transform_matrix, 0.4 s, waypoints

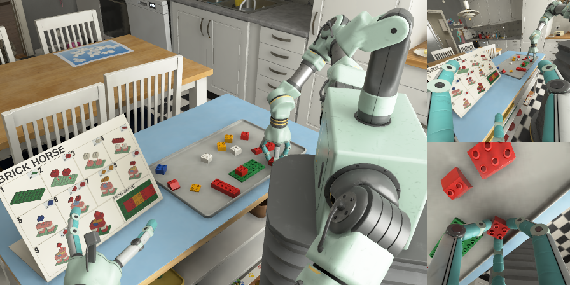R 200 -486 845, -1 0 -100, -92 40 1, 31, tips 0 -23 145, 21 11 146, -21 11 146. L 487 232 1116, 11 -98 -14, -91 -16 38, 142, tips 0 82 147, 71 -41 147, -71 -41 147. Base. Camera 203 729 1676, 15 -83 -54, -98 -19 1
right matrix: -0.400 -0.917 -0.008 0.200 -0.917 0.400 0.005 -0.486 -0.001 0.009 -1.000 0.845; gripper: 0.031; thumb: 0.000 -0.023 0.145; index: 0.021 0.011 0.146; middle: -0.021 0.011 0.146
left matrix: 0.401 -0.909 0.114 0.487 -0.082 -0.159 -0.984 0.232 0.913 0.385 -0.138 1.116; gripper: 0.142; thumb: 0.000 0.082 0.147; index: 0.071 -0.041 0.147; middle: -0.071 -0.041 0.147
base: 0.000 0.000 0.000

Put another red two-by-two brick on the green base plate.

right matrix: -0.440 -0.898 0.000 0.207 -0.898 0.440 0.006 -0.483 -0.005 0.002 -1.000 0.867; gripper: 0.016; thumb: 0.000 -0.015 0.143; index: 0.009 0.005 0.141; middle: -0.008 0.005 0.140
left matrix: 0.399 -0.910 0.114 0.486 -0.082 -0.159 -0.984 0.232 0.913 0.384 -0.138 1.116
